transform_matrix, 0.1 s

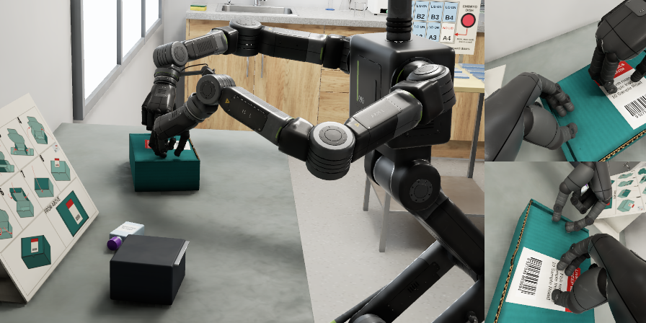R 605 -79 941, 4 -1 -100, 35 94 1, 27, tips 14 24 125, 24 67 126, 7 66 125, -10 40 66, -21 39 60. L 604 34 944, -8 -36 -93, -98 22 -1, 16, tips 15 -31 124, 23 -62 125, 7 -62 125, -10 -40 66, -22 -39 60. Base. Camera 893 1793 1490, -25 -92 -30, -97 24 4
right matrix: -0.934 0.354 0.045 0.605 0.355 0.935 -0.007 -0.079 -0.044 0.009 -0.999 0.941; gripper: 0.027; thumb: 0.014 0.024 0.125; index: 0.024 0.067 0.126; middle: 0.007 0.066 0.125; ring: -0.010 0.040 0.066; little: -0.021 0.039 0.060
left matrix: -0.207 -0.975 -0.077 0.604 -0.906 0.221 -0.362 0.034 0.370 -0.005 -0.929 0.944; gripper: 0.016; thumb: 0.015 -0.031 0.124; index: 0.023 -0.062 0.125; middle: 0.007 -0.062 0.125; ring: -0.010 -0.040 0.066; little: -0.022 -0.039 0.060
base: 0.000 0.000 0.000

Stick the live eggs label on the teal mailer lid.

right matrix: -0.937 0.346 0.045 0.623 0.346 0.938 -0.006 -0.081 -0.044 0.010 -0.999 0.937; gripper: 0.025; thumb: 0.012 0.027 0.125; index: 0.024 0.068 0.126; little: -0.021 0.039 0.059
left matrix: -0.204 -0.975 -0.082 0.604 -0.906 0.220 -0.361 0.035 0.370 0.001 -0.929 0.941; ring: -0.010 -0.041 0.065; little: -0.021 -0.039 0.060
